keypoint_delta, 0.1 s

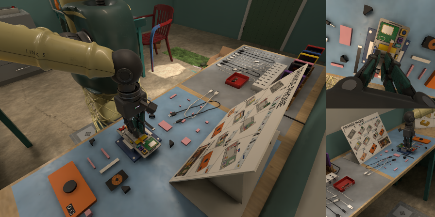R -97 425 370, 0 100 0, -71 0 -70, 14. Base. Camera 480, -1 67 74, 100 1 0

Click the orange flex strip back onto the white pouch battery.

R500504499500501501500501501 B500500500
